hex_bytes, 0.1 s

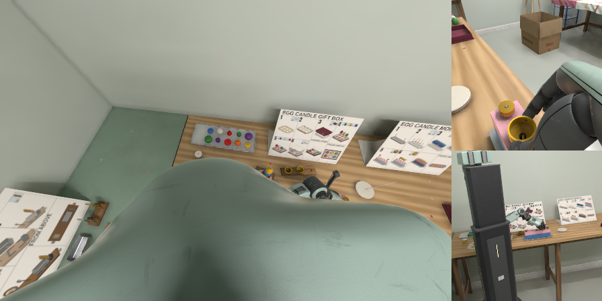R 547 779 115, 49 81 33, 56 0 -83, 19, tips 20 30 148, 20 82 150, 8 54 76, -14 51 67. Base. Camera 1684, 0 90 44, 100 0 0

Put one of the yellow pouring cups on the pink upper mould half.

7FE8018057F880080CF498007CD8077FA82D807800800800800800800800800800
